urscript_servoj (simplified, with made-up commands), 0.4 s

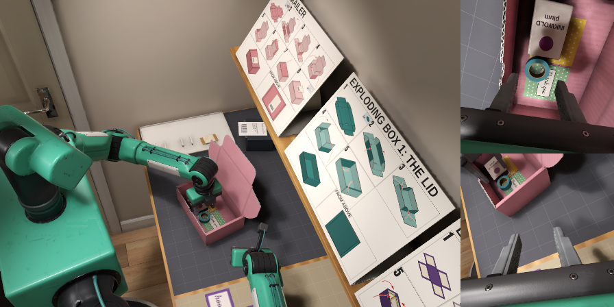R joints 69 51 -92 118 76 -41 3, 499 -82 162, 15 62 -77, 90 -40 -15, 45. L joints 33 33 -52 111 47 -103 150, 482 161 73, 0 0 -100, 100 5 0, 51. Torso joints 732. Base. Camera 141 -590 1335, 32 56 -76, 89 -46 4
right: servoj([1.1972, 0.8816, -1.6060, 2.0625, 1.3192, -0.7130, 0.0539])
right: rq_move(150)
left: servoj([0.5732, 0.5799, -0.9032, 1.9442, 0.8180, -1.8061, 2.6117])
left: rq_move(136)
set_torso([0.732])
set_base([0.000, 0.000, 0.0000])

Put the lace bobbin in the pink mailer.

right: servoj([1.1972, 0.8813, -1.6061, 2.0633, 1.3173, -0.7136, 0.0559])
left: servoj([0.6588, 0.7280, -0.8709, 2.0263, 0.9824, -1.8261, 2.4399])
left: rq_move(129)
set_base([0.000, 0.000, 0.0002])
